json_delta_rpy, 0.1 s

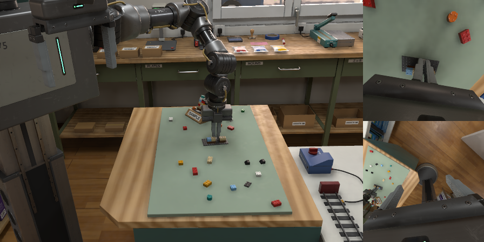R 455 -40 1361, 0 0 -100, 0 -100 0, 110. L 262 573 891, 0 -1 -100, 70 71 -1, 6. Base. Camera 970 -315 1545, -63 63 -46, 72 70 -3

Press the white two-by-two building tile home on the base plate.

{"left": {"position": {"x": -1.4, "y": 2.7, "z": 6.9}, "rotation": {"roll": 0.2, "pitch": -0.1, "yaw": 0.0}, "grip": 0.25}}
